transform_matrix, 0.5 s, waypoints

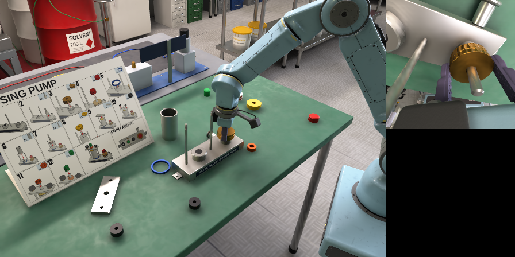R 536 61 68, 0 0 -100, 20 -98 0, 54. Base. Camera 241 816 693, 38 -71 -59, -88 -48 0
matrix: 0.979 0.203 0.001 0.536 0.203 -0.979 0.000 0.061 0.001 0.000 -1.000 0.068; gripper: 0.054
base: 0.000 0.000 0.000

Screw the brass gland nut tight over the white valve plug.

matrix: 0.813 -0.582 -0.001 0.558 -0.582 -0.813 0.003 0.057 -0.002 -0.002 -1.000 0.067; gripper: 0.045
